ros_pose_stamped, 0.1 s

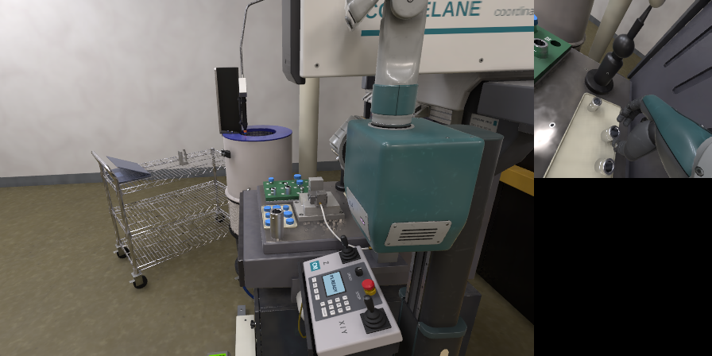R -194 -683 92, 1 0 -100, -21 -98 0, 30, tips 15 24 124, 24 69 125, 6 69 126, -10 40 66, -21 39 60. Base. Camera 293 559 610, -2 -93 -36, -100 3 -3
pose: {position: {x: -0.1937, y: -0.6828, z: 0.0921}, orientation: {x: -0.994, y: 0.108, z: -0.002, w: 0.001}}
gripper: {position: 0.0297}
thumb: {thumb_x: 0.0148, thumb_y: 0.0243, thumb_z: 0.1240}
index: {index_x: 0.0242, index_y: 0.0688, index_z: 0.1254}
middle: {middle_x: 0.0057, middle_y: 0.0692, middle_z: 0.1257}
ring: {ring_x: -0.0102, ring_y: 0.0400, ring_z: 0.0659}
little: {little_x: -0.0213, little_y: 0.0389, little_z: 0.0596}
base: {forward: 0.0000, left: 0.0000, turn_left: 0.000}

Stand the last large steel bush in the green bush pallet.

pose: {position: {x: -0.2039, y: -0.6817, z: 0.0863}, orientation: {x: -0.994, y: 0.110, z: 0.000, w: 0.002}}
gripper: {position: 0.0296}
thumb: {thumb_x: 0.0149, thumb_y: 0.0242, thumb_z: 0.1240}
index: {index_x: 0.0242, index_y: 0.0689, index_z: 0.1253}
middle: {middle_x: 0.0057, middle_y: 0.0685, middle_z: 0.1257}
ring: {ring_x: -0.0103, ring_y: 0.0400, ring_z: 0.0658}
little: {little_x: -0.0210, little_y: 0.0388, little_z: 0.0597}
